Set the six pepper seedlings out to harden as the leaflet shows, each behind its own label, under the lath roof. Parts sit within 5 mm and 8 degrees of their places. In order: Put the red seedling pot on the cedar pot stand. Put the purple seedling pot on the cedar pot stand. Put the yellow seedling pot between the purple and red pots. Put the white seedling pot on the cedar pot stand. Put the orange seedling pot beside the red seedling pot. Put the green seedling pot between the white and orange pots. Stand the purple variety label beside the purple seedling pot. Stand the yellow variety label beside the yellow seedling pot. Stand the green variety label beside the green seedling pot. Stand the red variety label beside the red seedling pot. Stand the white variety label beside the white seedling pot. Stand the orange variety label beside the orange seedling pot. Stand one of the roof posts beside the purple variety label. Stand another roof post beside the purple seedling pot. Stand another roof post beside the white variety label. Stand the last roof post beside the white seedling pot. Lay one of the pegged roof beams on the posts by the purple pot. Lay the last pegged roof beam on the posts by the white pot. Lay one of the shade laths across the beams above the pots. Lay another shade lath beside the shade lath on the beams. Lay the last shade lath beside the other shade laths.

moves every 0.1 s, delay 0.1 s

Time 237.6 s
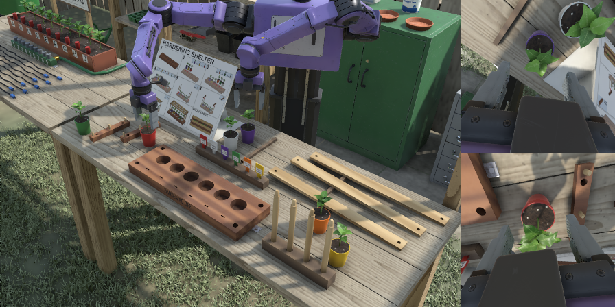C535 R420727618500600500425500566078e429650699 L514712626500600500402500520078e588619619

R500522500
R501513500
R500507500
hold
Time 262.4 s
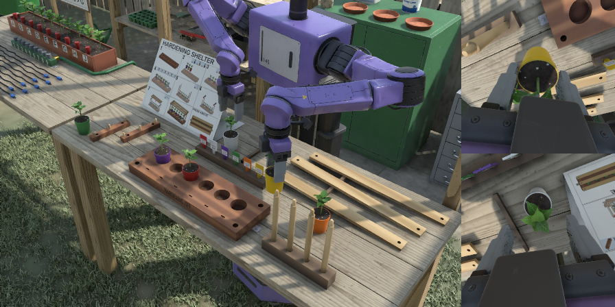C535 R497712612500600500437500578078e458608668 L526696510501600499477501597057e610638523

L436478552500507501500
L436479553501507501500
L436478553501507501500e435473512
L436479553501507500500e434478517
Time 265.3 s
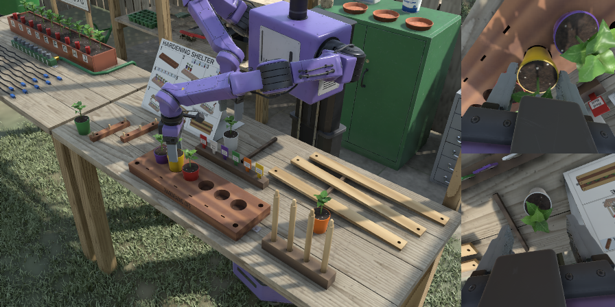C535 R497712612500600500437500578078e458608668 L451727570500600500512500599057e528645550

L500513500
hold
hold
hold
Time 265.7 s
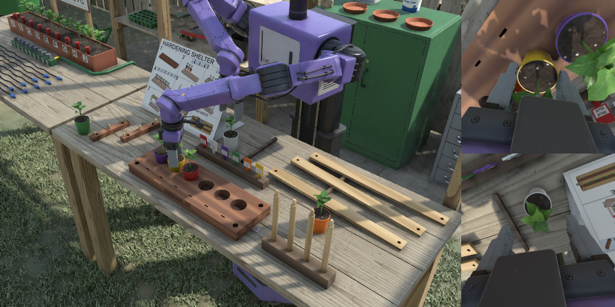C535 R497712612500600500437500578078e458608668 L451732569500600500511500599057e528647551

R500509500 L500500500500500500522
R500520499
R500534499e498514479
R500542499e497519474 L500499500
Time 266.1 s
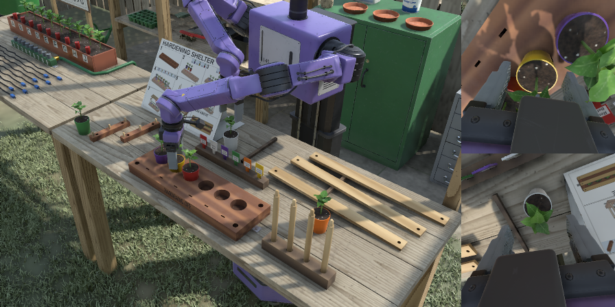C535 R497715612500600500437500578078e458609667 L451732569500600500511500599079e528647551

R500544500 L501492500
R500540501 L500481500
R500531501 L500468501
R501522501 L500458501e506479497
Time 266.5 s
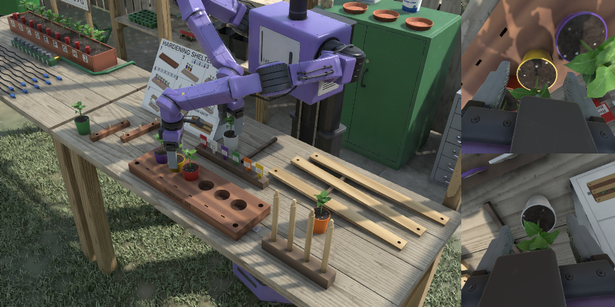C535 R497728612500600500437500578078e458615658 L451730569500600500512500599079e528646551

R501513500 L501454501e507479496
R500507500 L501455500
L500463499
L500472499
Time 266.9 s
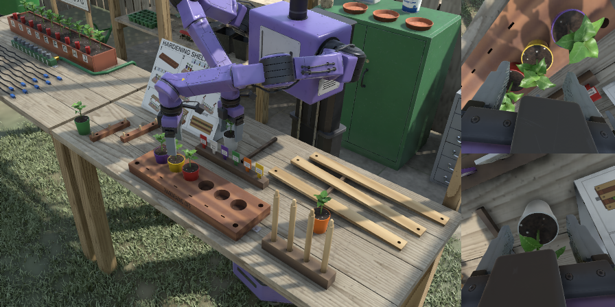C535 R497734612500600500437500578078e458618654 L451716570500600500512500599079e530639550

R500500500 L500484500
hold
hold
R500500500500500500477
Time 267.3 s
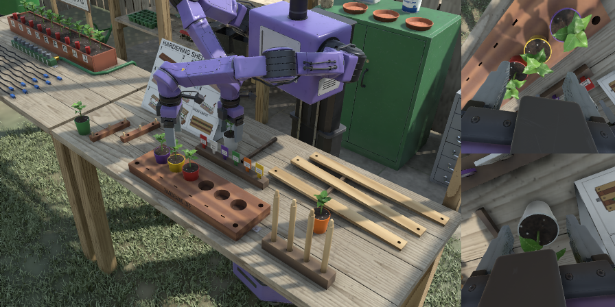C535 R497735612500600500437500578078e458618654 L451709570500600500511500599079e531635550

hold
hold
R500500500500500500497
hold
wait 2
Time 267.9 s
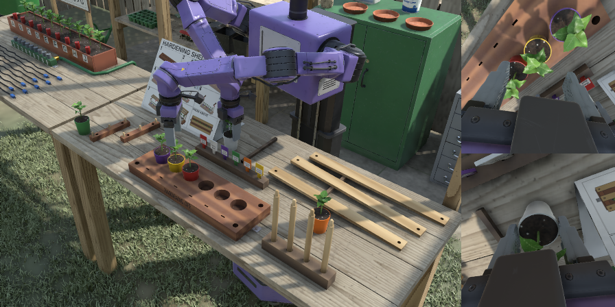C535 R497735612500600500437500578056e458618654 L451708570500600500511500599079e531635550

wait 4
R500501500
hold
hold
R500493500
R500485500e498494511
R500477500
R500474501
R500475501
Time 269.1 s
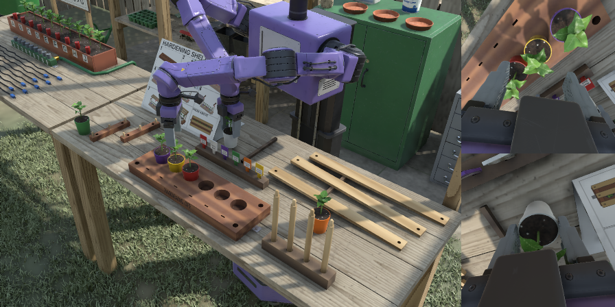C535 R497730612500600500437500578056e458617657 L451709569500600500511500599079e531635550

R500480500
R501487499
hold
R500498500
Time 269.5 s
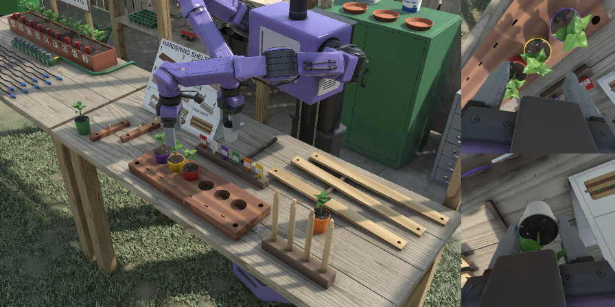C535 R497724612500600500437500578056e458613661 L451708570500600500511500599079e531635550

hold
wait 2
B500500501
B501500509
B503500525
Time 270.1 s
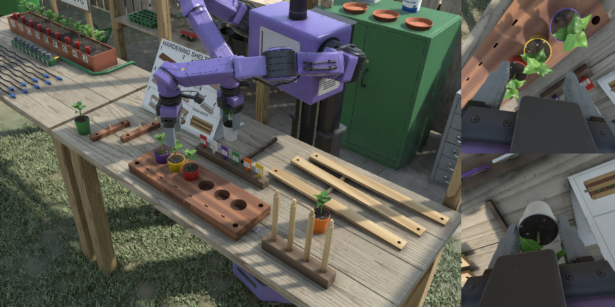C535 R497724612500600500437500578056e458612661 L451708569500600500511500599079e531635550

L501500499 B505500544
R501500498 B506500559
L502500496 B507500569
B508501573
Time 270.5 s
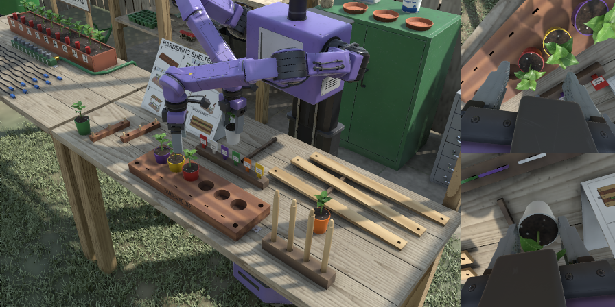C535 R499724604500600500430500571056e457612650 L459709558500600500501500600079e540635546

R501499500 B508501570
B507500561
B505500547
L499500502 B504500530
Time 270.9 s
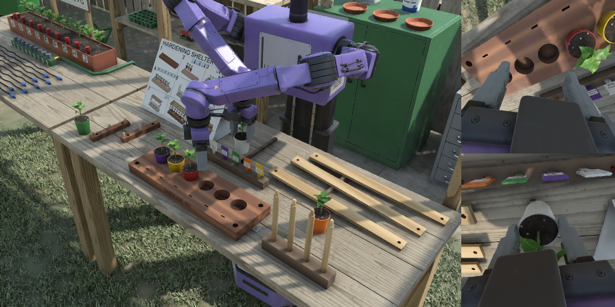C535 R508724590500600500418500557056e457612627 L477708536500600500482500598079e558635541

hold
R499500502 L498500503
L498500502
hold
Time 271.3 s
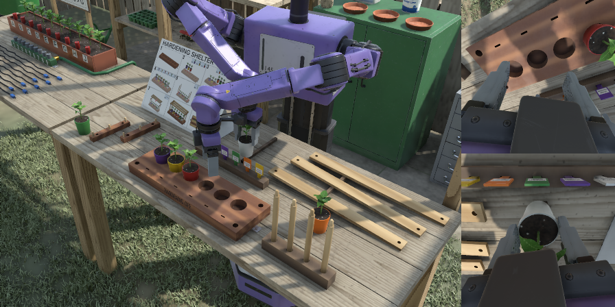C535 R510724587500600500415500552056e457612620 L482709532500600500477500597079e563635541

hold
hold
L507492498500499500500
L515485495500497500500
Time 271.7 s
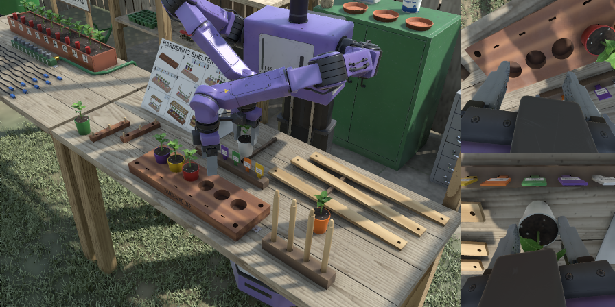C535 R510724587500600500415500552056e457612621 L481709532500600500477500597079e563635541

L533482489500494500500
R501498500 L551486484500491500500e549480481
R501488498 L566493478500489500500e562481479
R501477494 L573498476500487500500e568486480
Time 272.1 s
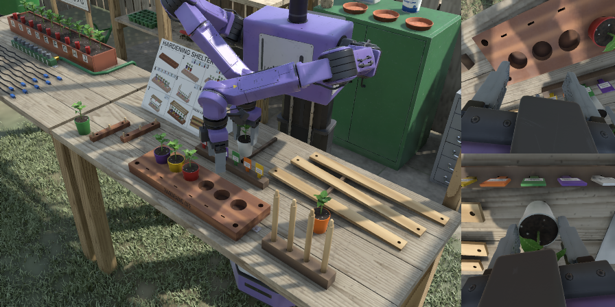C535 R510724587500600500415500552056e457612621 L490704529500600500472500596079e571630538

R498464480 L575502475501486500500e569489485
R496459465 L575503476501486499500e569493490
R493466447 L575504477501486499500e569497495
R493478434 L575504476500485499500e569500499
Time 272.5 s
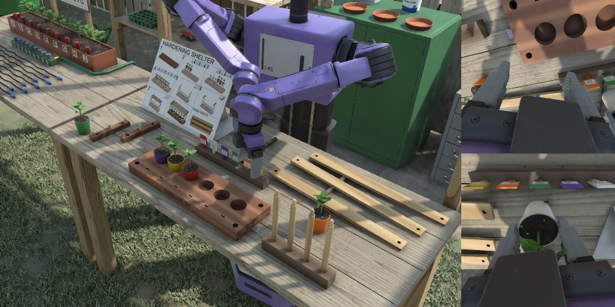C535 R509714582500600500415500552056e456610624 L514704522499600500458500591079e594626532

R492494426 L576504475500485499500e569504503
R492503422 L575504475500485499500e568508507
R492511423 L573506476501487499500
R492514424e523538460 L568507478501488499500
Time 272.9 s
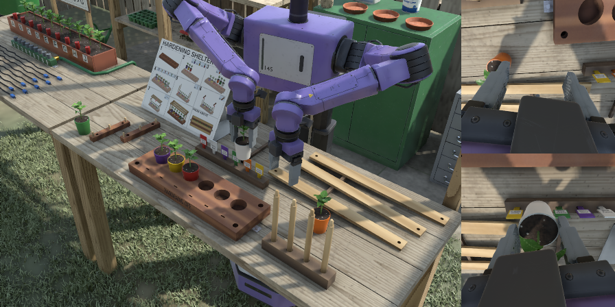C535 R507709560500600501415500552056e459615616 L538705514499600499444500583079e617626533

R491516427e525542461 L559511481501490499500
R492519431 L548514485500492499500
R493522441 L533517489500494499500
R494525453 L520517493
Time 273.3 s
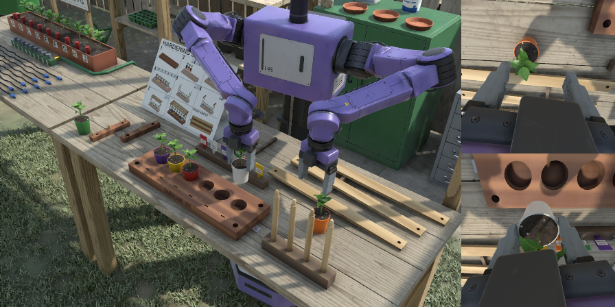C535 R505714535500600501415500552056e467628603 L558708507499600500434499575079e634632537

R496524470 L509512497
R497522483 L504507500
R499515493 L501502501
hold
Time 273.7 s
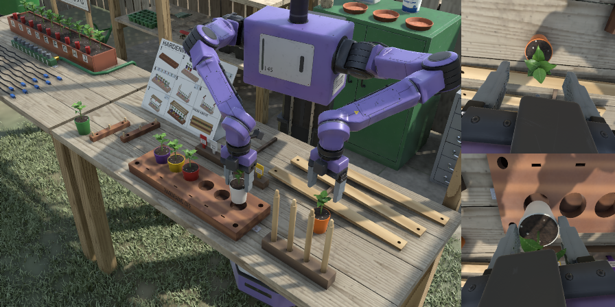C535 R503722523500600501415500552056e475639597 L563712505500600500432500573079e638634538

R500502500
hold
hold
R499505500
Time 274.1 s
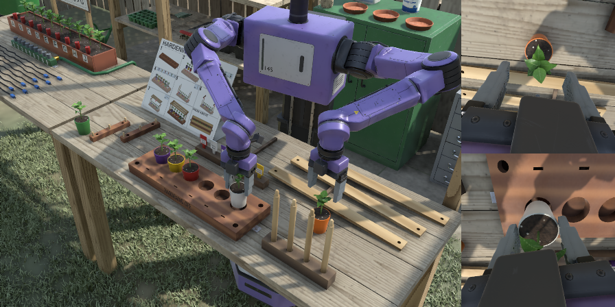C535 R503724522500600500415500552056e475641596 L564713506500600500432500573079e638634538

R499512501
R500517501
R500518500
R500516500e500512498
